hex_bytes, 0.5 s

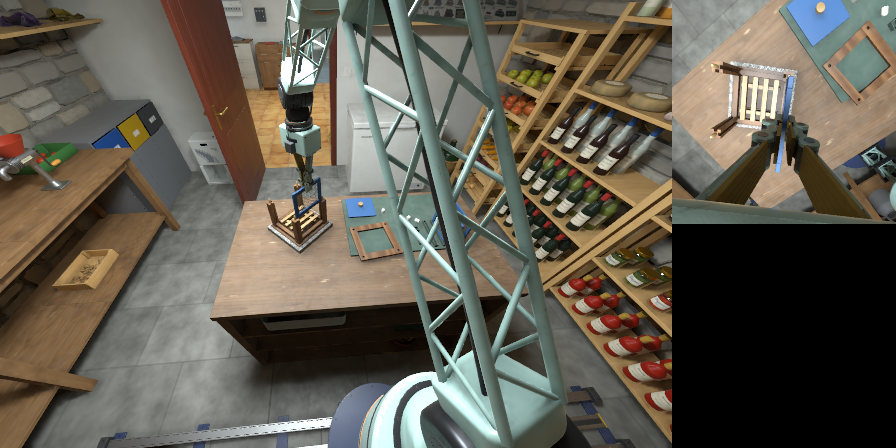R -118 553 733, 0 100 0, 76 0 -65, 6. Base. Head -5 47. Camera 1707, 0 73 69, 100 0 0

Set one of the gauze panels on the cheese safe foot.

8007FF895800800800FFC800800800800800
